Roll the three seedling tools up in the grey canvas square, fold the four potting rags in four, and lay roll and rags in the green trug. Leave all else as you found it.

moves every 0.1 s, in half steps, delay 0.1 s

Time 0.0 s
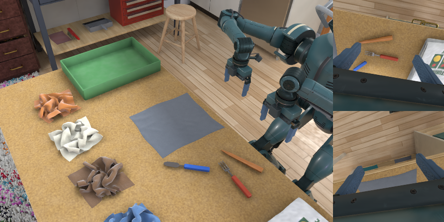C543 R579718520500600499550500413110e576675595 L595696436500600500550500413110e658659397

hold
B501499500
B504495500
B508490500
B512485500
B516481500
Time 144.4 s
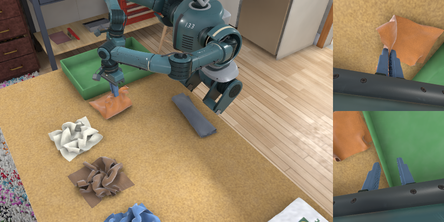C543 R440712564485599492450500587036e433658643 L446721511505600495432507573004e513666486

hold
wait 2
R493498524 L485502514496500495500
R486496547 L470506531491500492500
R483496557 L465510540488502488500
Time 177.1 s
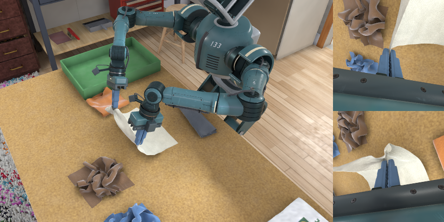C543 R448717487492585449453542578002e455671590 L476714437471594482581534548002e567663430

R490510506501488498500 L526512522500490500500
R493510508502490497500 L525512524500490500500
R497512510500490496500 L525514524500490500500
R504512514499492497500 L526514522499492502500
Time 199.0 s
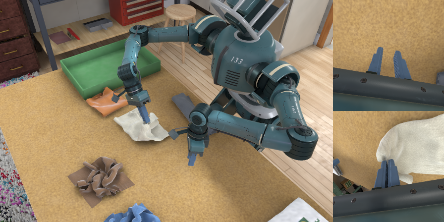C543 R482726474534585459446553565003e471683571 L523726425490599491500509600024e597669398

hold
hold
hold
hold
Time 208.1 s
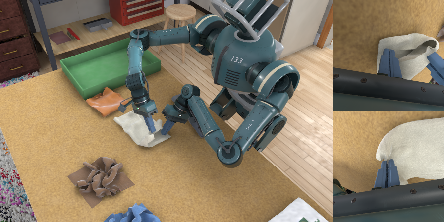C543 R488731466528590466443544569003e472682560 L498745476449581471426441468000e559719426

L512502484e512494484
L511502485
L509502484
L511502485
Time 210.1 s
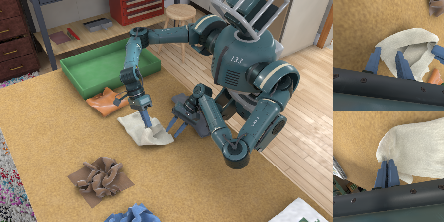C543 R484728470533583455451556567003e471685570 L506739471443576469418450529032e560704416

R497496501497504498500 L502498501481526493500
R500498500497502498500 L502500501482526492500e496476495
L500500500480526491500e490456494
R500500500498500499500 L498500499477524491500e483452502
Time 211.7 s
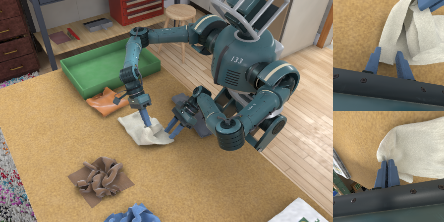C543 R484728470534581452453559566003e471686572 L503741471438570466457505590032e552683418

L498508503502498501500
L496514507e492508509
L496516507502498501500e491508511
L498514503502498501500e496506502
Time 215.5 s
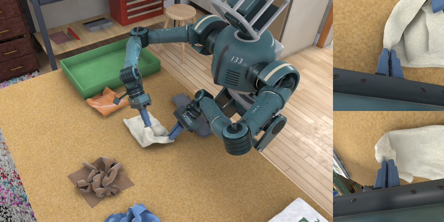C543 R484728470534581452453559566003e471686572 L505742467438573471455497589004e559683413

L509488484510500499500
L506492490
L502496497502500501500
hold
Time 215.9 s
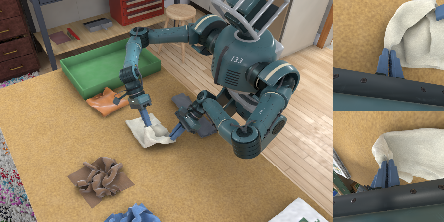C543 R484728470534581452453559566003e471686572 L506740465438574474455493589004e563682409

hold
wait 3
R501498494500504500500 L501506498
R504498489500506500500 L502510497
R508498486500508500500 L503512495498500499500
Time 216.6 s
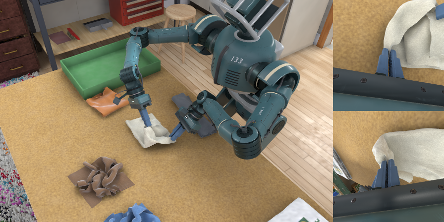C543 R484727469532581451455559567003e471685572 L506741465438574474455493589004e564683409

R508498486500508500500 L503512495
R506498485500508500500 L503512495e499496502
R505500487500506500500e501492491 L503510495e500496500
R502500492500504500500 L501506498498500499500e501504498
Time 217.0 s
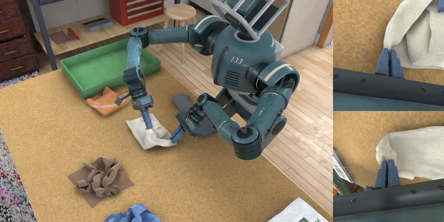C543 R485727466530581449459559569003e471685570 L507743464438574473455494589004e564683409

Le500506500
hold
hold
hold
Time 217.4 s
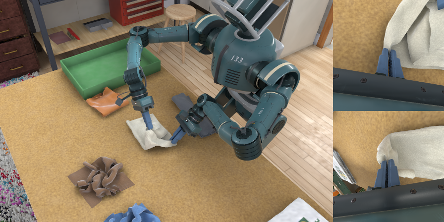C543 R486727466529581449459559570003e471683569 L507744464438574473455495589004e564684409

hold
hold
R501500503
hold
R500500500
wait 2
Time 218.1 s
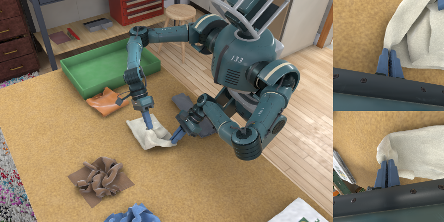C543 R486727466529581449459559570003e471683570 L507744464438574473455495589004e564683409

L503500499500500500510
L504500498500500500509
L503500495
L501500494
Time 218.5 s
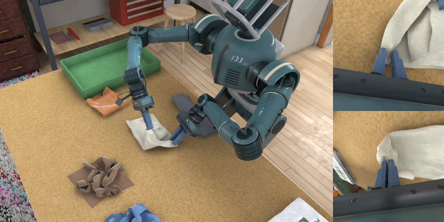C543 R486727466529581449459559570003e471683570 L507744463438574473455495589013e564683409

L503500495
L503500495
L503500495
L503500495
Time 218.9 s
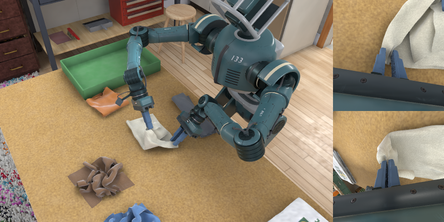C543 R486727466529581449459559570003e471683570 L508744462438574473455495589013e565683408

hold
hold
hold
R502500497500500500504 L504500493497500498519
R504500493 L509498484491500495500
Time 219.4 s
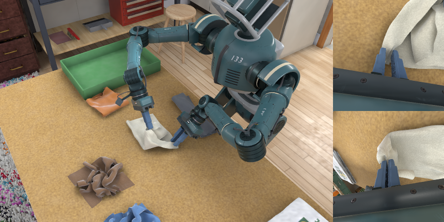C543 R486727466529581449459559570003e471683570 L508744461439574473455495589013e566683407

R505502491 L511498481490500494500
R505502491 L511500481490500494500
R506504490 L511500481491500495500
R504504489502502501500 L511498481493500496500
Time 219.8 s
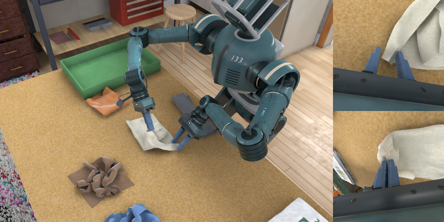C543 R487727464529581449459559570002e471683567 L511743457442574467455505589032e567682407

R505504487503502502500 L510496483
R508504486503502502500 L508496482498500499500
R509506484 L508496482497500498500
R507504483502502501500 L509496484e510488494
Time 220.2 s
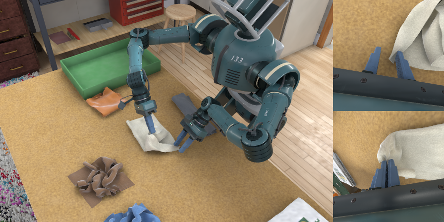C543 R488729461528582450459557572002e472683563 L513743453443574465455508589032e571680405

L505496491
R502500497
hold
R500500500
hold
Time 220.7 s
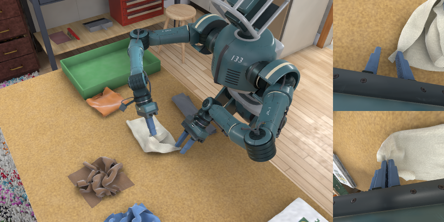C543 R489729459527583451460556572002e472682562 L514742452443574464455508589032e572679404

hold
R505504491502502501500 L504500493499500502500
R508508482503502502500 L507500488498500503500
R510508478503502502500 L509502484498500503500
R509508480503502502500 L508502486
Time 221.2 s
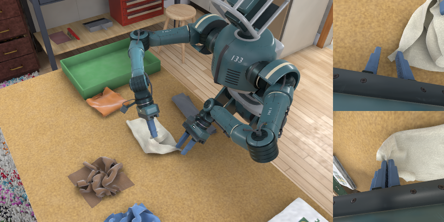C543 R491730456526584452460554574002e472682558 L515742450442573464455508589032e575679403

R511510481503502502500 L507500488499500502500
R511510481505502503500 L506500490498500503500
R509510480505502503500 L506502490
R508510482507502504500 L508504491
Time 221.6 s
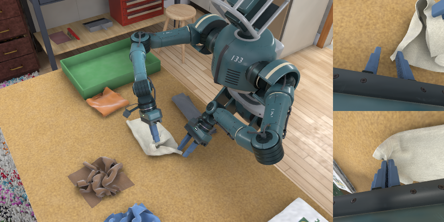C543 R493732453524586454460552576002e473682554 L516742447441571463455509589032e577680402

R510512483507502504500 L506504490499500502500
R510512483507502504500 L505506491
R510512483507500504500 L504506493
R508512482509500505500 L503504495
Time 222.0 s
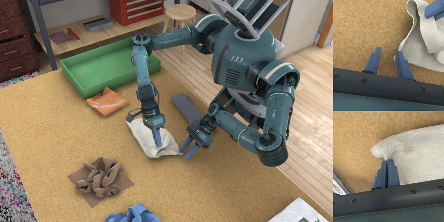C543 R495735448521589459459546579002e476681545 L517744445440571463455509589032e581680401

R508514482510502503500 L503504495
R510514483511502504500 L502504497
R509512484510500506500 L502504497
R507512483510500506500 L502504497
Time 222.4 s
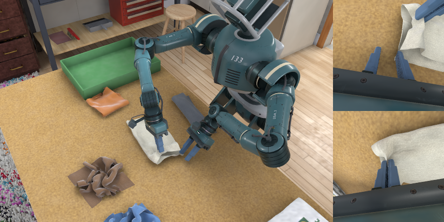C543 R497738445518592466459539582002e478680540 L518744444440571463455509589032e582681400

R508514482509500505500 L501504498
R509514484509500505500
R505508491 L500502500
R502502497502500501500
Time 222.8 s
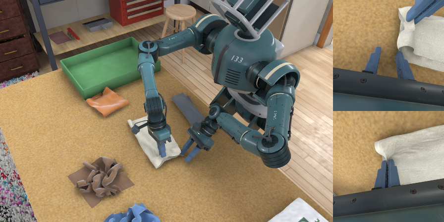C543 R499740441514595472457532585002e483680531 L518745444440571463455509589032e582681400

hold
R500500500
R500500500502500501500 L501500498
R503504499507500504500 L503494495502500501500
R508508498510500506500 L507488488503500502500
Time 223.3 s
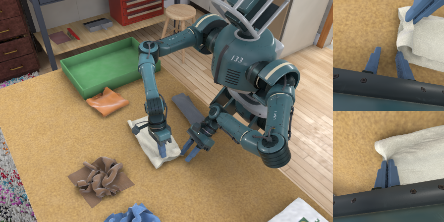C543 R499741441514595473457530585002e484680530 L518745444440571463455509589032e583681400

R511510497515500506500 L514486480506500501500e543482486
R510512499515500506500 L518488473508500498500
R508510498514500508500 L522490466507500495500
R508510498514500508500 L525490461508500493500
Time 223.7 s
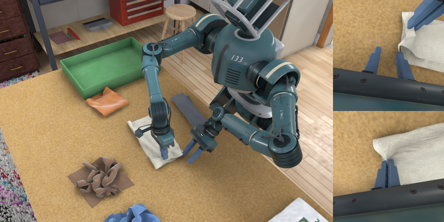C543 R501743441510598482456521587002e487679525 L521742440440572465455505589032e591678398

R507506500512500507500 L526484460512498488500
R504504500510500506500 L526478460513496482500
R502504501510500506500 L525468457515494479500
R503504499511500504500 L525460452515494479500
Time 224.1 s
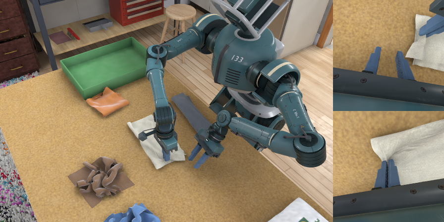C543 R502744441504599491455510589002e492678520 L527739431448580470454502589032e608674397

R502502501511500504500 L526452448514496480500
R502502501509500505500 L524452451514496480500
R500500500505500503500 L514470471510498487500
L505490491
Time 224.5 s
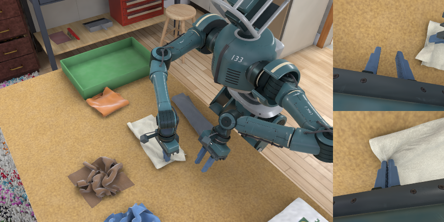C543 R503745441500600499455501589002e497678515 L532728419463590479450500587032e621671398

hold
hold
hold
hold
R500500500502500501540
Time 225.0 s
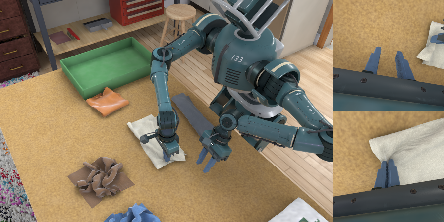C543 R502745441500600500455501589002e497678515 L533728419463591479450500587032e621671398

R500500500503500502540
R500500500502500501537
R500498500502500501500
R499496502
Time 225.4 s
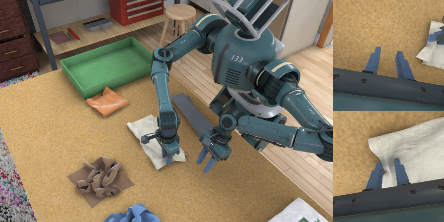C543 R502745441500600501455499589029e497678515 L533728419463591479450500587032e621671398

R499496502503500502500
R497494505
R498492508503500502500
R497490510
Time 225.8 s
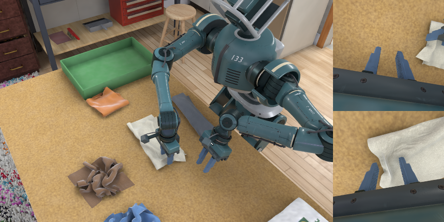C543 R502743442498600503455496589044e498677514 L533728419463591479450500587032e621671398

R498490508502500501500
hold
R501498503
hold
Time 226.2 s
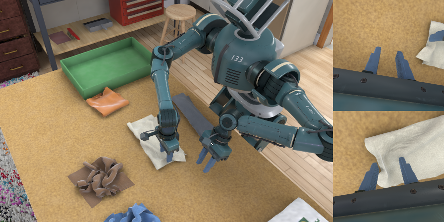C543 R502742443498600504455495589044e497676515 L533728419463591479450500587032e621671398

hold
R500506493500494500500
R501514487500488500500
R501518491500490500500
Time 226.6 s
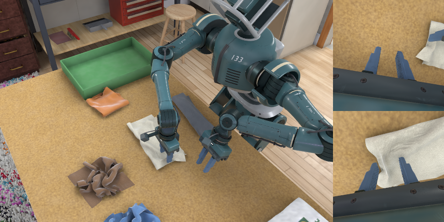C543 R502743442498600504452495588044e497676515 L533728419463591479450500587032e621671398

R499516497500496500500
R500516500500498500500
R501514498
R500508500
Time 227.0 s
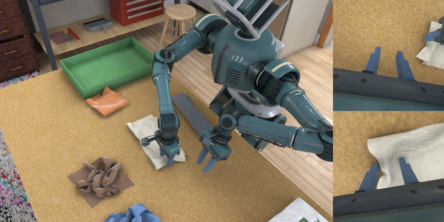C543 R502747441497600504449495586044e499679513 L533728419463591479450500587032e621671398

hold
hold
R499502502503500502497
R498502503505500503500
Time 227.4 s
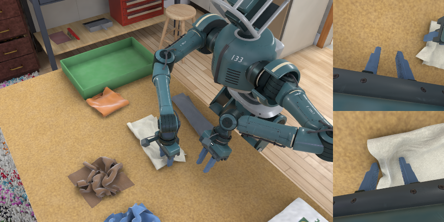C543 R502747441497600504449495586044e499679513 L533728419463591479450500587032e621671398

R497504505
R497504505502500501497
R496504507
R496504507503500499497
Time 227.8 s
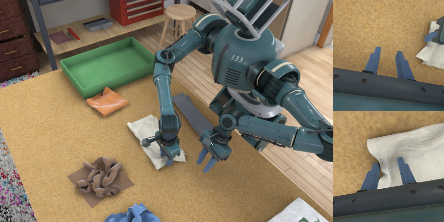C543 R502747442496600505449493586039e500679513 L533728419463591479450500587032e621671398

R496504507
R496504507502500501497
R495504509
R495504509503502502497
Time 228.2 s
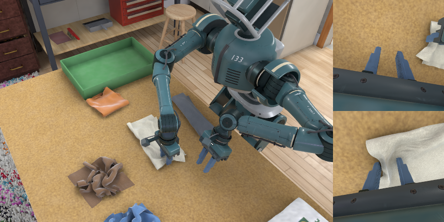C543 R501747442496600505449494586034e499679513 L533728419463591479450500587032e621671398

hold
R494504506502500501497
R493504508
R493504508502500501497
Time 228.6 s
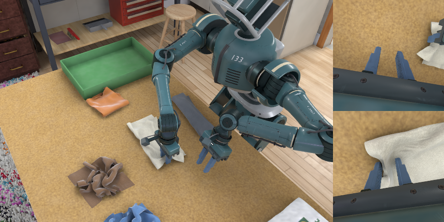C543 R501747443496600506449493586029e498679514 L533728419463591479450500587032e621671398

R493504508
R493504508503500499497
R493504508
R495504509502502501497
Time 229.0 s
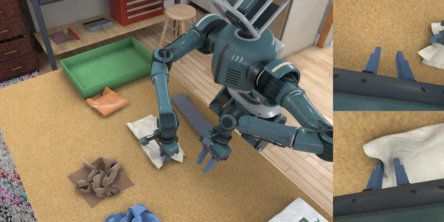C543 R500747444497600506449494586024e497679515 L533728419463591479450500587032e621671398

R495504509
R493504508502500501497
hold
R495504504502500501497
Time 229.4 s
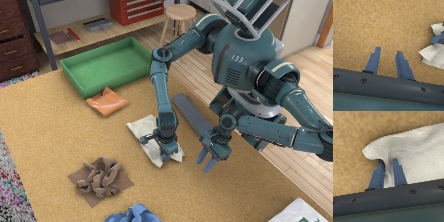C543 R500747445497600506449493586019e496679516 L533728419463591479450500587032e621671398

hold
R498504503502502501497
hold
R499504502502500501497
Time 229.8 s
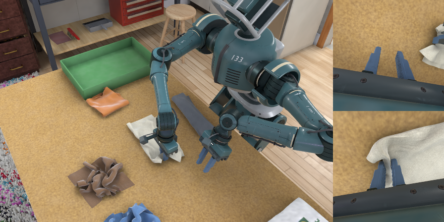C543 R500747445496600506450493586014e496678516 L533728419463591479450500587032e621671398

hold
R497504501500500500497
hold
R498502503500500500497
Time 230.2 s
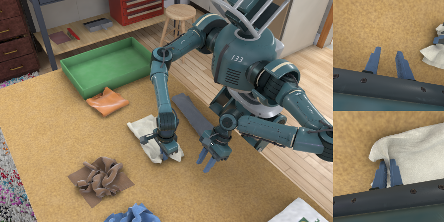C543 R500747445496600506449493586009e496678516 L533728419463591479450500587032e621671398

hold
R496502502
hold
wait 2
R498490503
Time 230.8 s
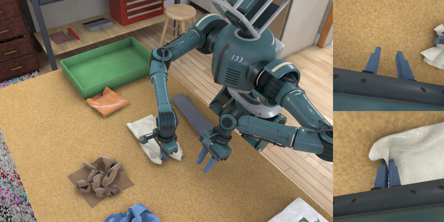C543 R499747446496600506449493586004e496678516 L533728419463591479450500587032e621671398

R498478503498500499500
R499470502497500498500
R499470502497500498500
R499468502497500498500
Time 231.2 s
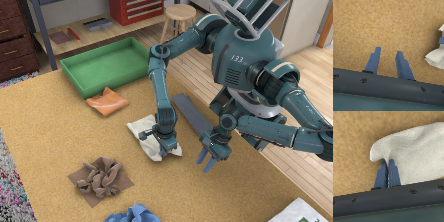C543 R499742446497600504449495586004e494675518 L533728419463591479450500587032e621671398

R499472502498500496500
R500482500
R500494500
hold
